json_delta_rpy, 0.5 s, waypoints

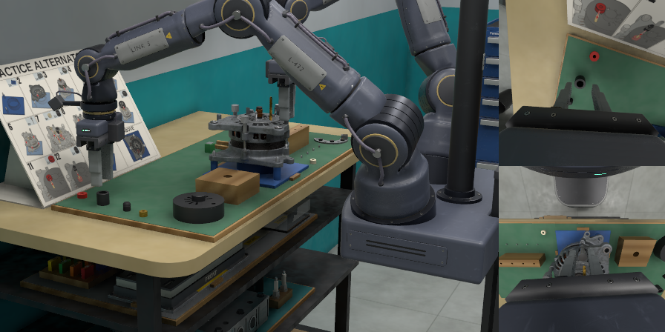R 351 9 154, 0 0 -100, -10 100 0, 22. L 590 348 67, 0 0 -100, 20 -98 0, 38. Base. Camera -387 1596 547, 44 -85 -28, -89 -46 1

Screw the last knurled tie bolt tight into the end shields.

{"right": {"position": {"x": 0.2, "y": 0.4, "z": 0.0}, "rotation": {"roll": 0.0, "pitch": 0.1, "yaw": 7.5}, "grip": 0.00}, "left": {"position": {"x": -0.1, "y": 0.0, "z": 0.1}}}
